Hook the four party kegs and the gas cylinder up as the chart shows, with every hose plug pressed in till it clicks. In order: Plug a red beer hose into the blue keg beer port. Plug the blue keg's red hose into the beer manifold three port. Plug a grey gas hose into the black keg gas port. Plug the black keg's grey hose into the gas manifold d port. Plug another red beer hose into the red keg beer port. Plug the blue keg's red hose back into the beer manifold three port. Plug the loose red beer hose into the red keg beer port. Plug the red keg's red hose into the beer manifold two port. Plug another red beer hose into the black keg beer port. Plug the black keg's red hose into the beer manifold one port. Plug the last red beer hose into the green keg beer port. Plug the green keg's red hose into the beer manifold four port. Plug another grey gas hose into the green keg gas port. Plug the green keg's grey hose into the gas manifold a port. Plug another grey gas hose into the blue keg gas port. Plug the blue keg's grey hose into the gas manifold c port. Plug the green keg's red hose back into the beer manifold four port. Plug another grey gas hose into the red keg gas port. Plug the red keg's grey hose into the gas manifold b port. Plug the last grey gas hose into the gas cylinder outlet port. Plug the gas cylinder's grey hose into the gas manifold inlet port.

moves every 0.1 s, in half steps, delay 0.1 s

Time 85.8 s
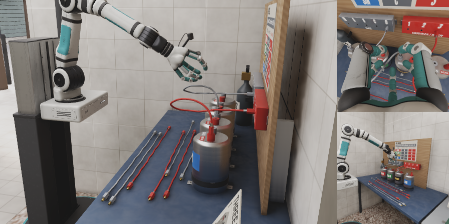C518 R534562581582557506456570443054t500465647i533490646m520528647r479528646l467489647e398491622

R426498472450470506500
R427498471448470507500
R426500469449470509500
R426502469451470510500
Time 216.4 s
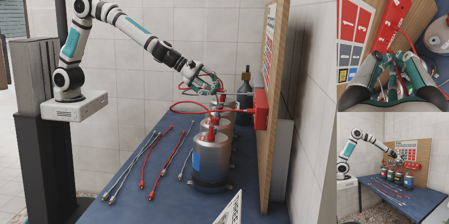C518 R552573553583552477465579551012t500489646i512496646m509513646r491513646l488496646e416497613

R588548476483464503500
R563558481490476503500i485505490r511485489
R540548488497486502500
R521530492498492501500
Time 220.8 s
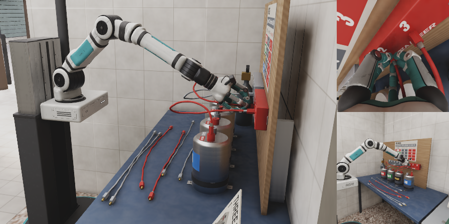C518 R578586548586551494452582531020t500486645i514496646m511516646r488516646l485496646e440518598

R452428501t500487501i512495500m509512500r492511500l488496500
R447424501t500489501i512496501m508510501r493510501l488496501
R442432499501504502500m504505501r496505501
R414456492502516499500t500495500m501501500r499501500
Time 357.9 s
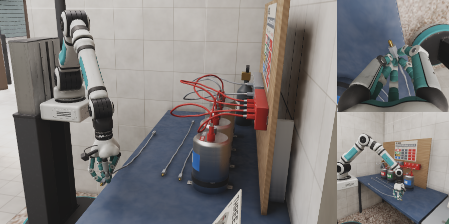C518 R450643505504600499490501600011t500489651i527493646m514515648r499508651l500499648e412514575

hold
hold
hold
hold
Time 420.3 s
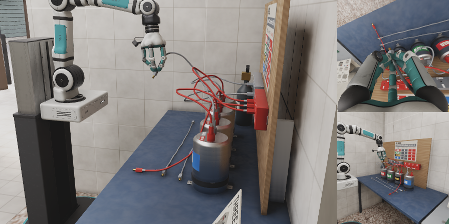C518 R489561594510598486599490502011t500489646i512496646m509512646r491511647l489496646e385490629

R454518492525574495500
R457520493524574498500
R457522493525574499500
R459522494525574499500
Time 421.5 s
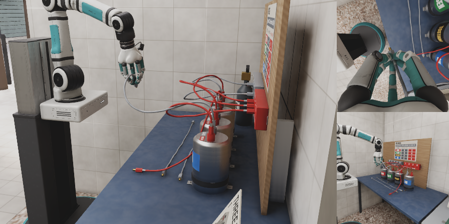C518 R467574593514597519512518402011t500489646i512496646m509512646r491511647l489496646e375490636

hold
hold
hold
hold
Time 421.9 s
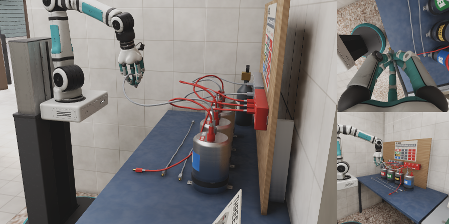C518 R467574593513597519511518402011t500489646i512496646m509512646r491511647l489496646e376490635

hold
hold
hold
hold
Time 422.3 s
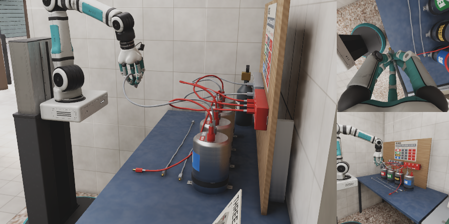C518 R467574593513597519511518402011t500489646i512496646m509512646r491511647l489496646e376490635

R510478497500502493500
R524454493499504487500
R537428492501506481500
R550410494502508476500
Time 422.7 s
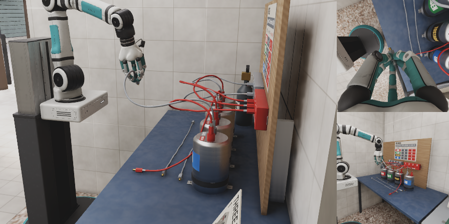C518 R469569592519596519511517402011t500489646i512496646m509512646r491511647l489496646e375491636

R558400496503508473500
R562394499504506472500
R561392501506504471500
R559392505508504470500
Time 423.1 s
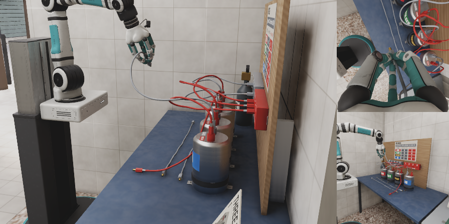C518 R482548592538591520509517402011t500489646i512496646m509512646r491511647l489496646e375491636

R554392510507504468500
R551390516505502469500
R548388523505500469500
R547390526505500469500
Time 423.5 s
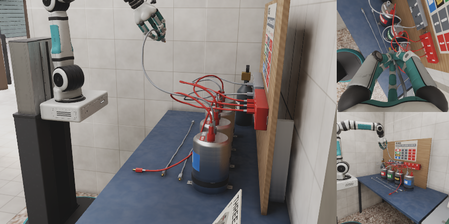C518 R496523594557579522511520403011t500489646i512496646m509513646r491511647l489496646e376490635

R553394531510500469500
R561404536517500469500
R581430539529504471500
R599454542543508475500
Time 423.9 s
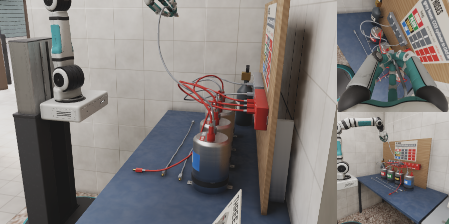C518 R508500602573562528516524404012t500489646i512496646m509513646r491511647l489496646e378490633

R610476542551512477500
R616490539557520478500
R613500534560528479500
R606512526559534482500
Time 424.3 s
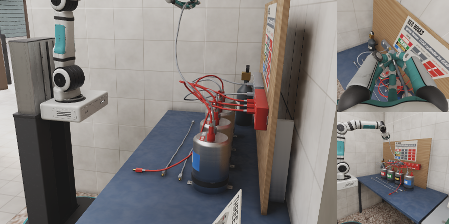C518 R532492611585537538513555417012t500489646i512496646m509513646r491511647l489496646e388490628

R589548517552540490500
R573586510546542499500
R557610506535540508500
R544620504527536514500
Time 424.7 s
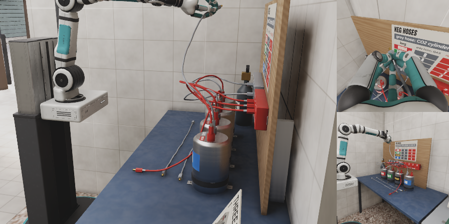C518 R554501616596517522498582443011t500489646i512496646m509513646r491511647l489496646e395490627

R537622504522534517500
R535622505516534519500
R537622504511536519500
R539628503509538520500
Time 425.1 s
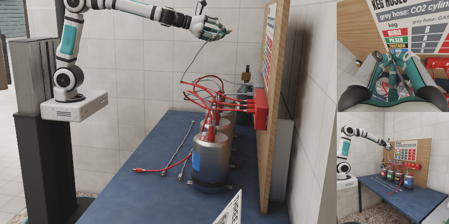C518 R564527616596527501475589461011t500489646i512496646m509513646r491511647l489496646e404492627

R539632503508540521500
R538636501504540523500
R540636497500534521500
R545630494498526517500
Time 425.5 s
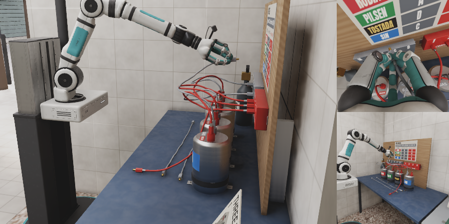C518 R573557616587543475452584477011t500489646i512496646m509512646r491511647l489496646e421498630

R551612491496516514500
R549590490496508509500
R536558490
R519530493500502500500
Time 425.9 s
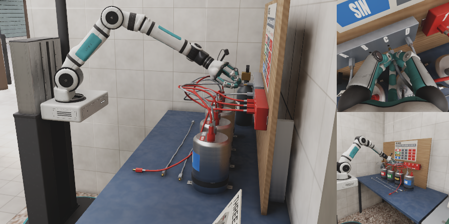C518 R584583614577551463440578483011t500489646i512496646m509512646r491511647l489496646e441511633

R507510496
hold
hold
hold
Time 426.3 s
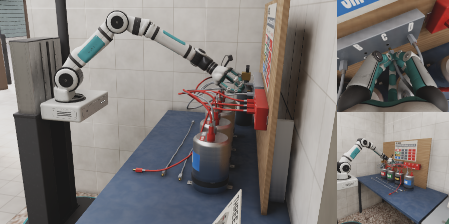C518 R587587614577552462439578483011t500489646i512496646m509512646r491511647l489496646e445514633

hold
hold
hold
hold
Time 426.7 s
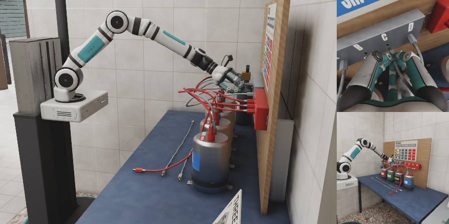C518 R587587614577552462439578483011t500489646i512496646m509512646r491511647l489496646e445514633

hold
hold
hold
hold
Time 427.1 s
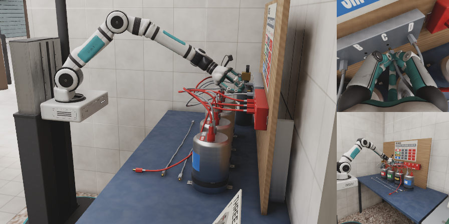C518 R587587614577552462439578483011t500489646i512496646m509512646r491511647l489496646e445514633

hold
hold
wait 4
R505496497
R512496497500498500500
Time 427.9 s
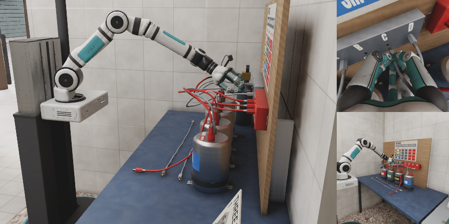C518 R587587614577552462439578483011t500489646i512496646m509512646r491511647l489496646e445514633

R514498496
R511498496
R510498494
R513498495
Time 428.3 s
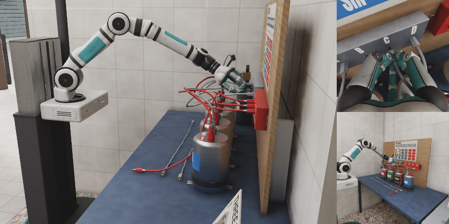C518 R590587613577552463439577483011t500489646i512496646m509512646r491511647l489496646e447516632

R518496494
R523496491
R524498490
R527496491
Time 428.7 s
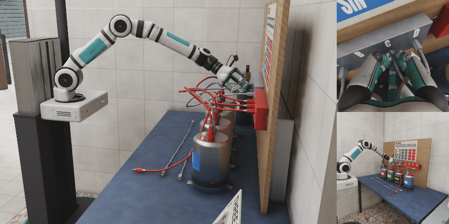C518 R593587613577552463439577483012t500489646i512497646m509513646r491512647l489497646e449518632

R521498492
hold
R511498496
R505498497
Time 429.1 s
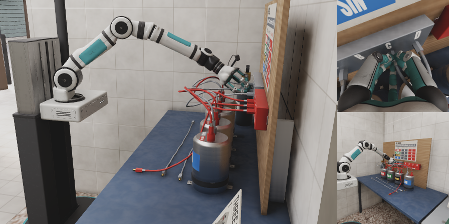C518 R594587612576553463438577483012t500490645i512498646m509514647r491513647l489498646e451520632

R501498497
R498498497
R498496497
hold
